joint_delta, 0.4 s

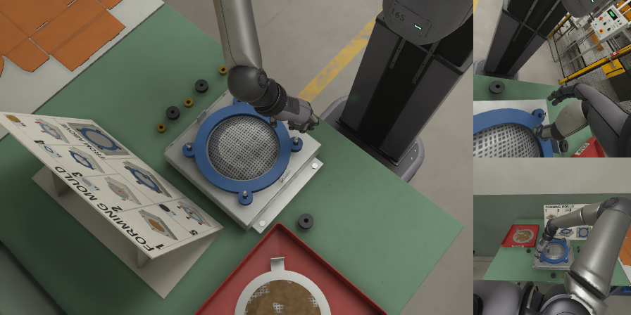R joints 122 35 39 108 -29 -54 -103, 382 -63 122, 5 -3 -100, -67 74 -5, 51, tips 13 7 104, 20 70 105, 5 71 105, -8 34 55. Torso joints 805. Base. Camera 768 176 991, -27 -29 -92, -68 74 -3

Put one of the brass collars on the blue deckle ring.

R644695321657426597610499t500501500i500500500m500500500r500500501 B500500500
